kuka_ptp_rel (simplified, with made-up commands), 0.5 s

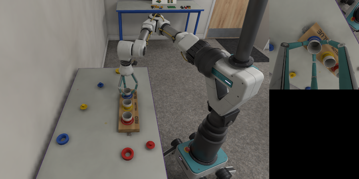R joints -26 98 39 140 95 -86 -35, 431 -349 61, 0 0 -100, 0 100 0, 46, tips 0 -28 199, 26 15 199, -26 15 199. Torso joints 199. Base. Camera 667 403 745, -27 -71 -65, -94 35 0

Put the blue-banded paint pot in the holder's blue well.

PTP_REL {A1 0.03, A2 0.05, A3 -0.08, A4 0.10, A5 -0.01, A6 0.06, A7 0.12}
GRIP(47.0)
SET_thumb({thumb_x 0.0, thumb_y -13.4, thumb_z 3.2})
SET_index({index_x 18.8, index_y 9.4, index_z 5.0})
SET_middle({middle_x -19.0, middle_y 9.5, middle_z 4.6})
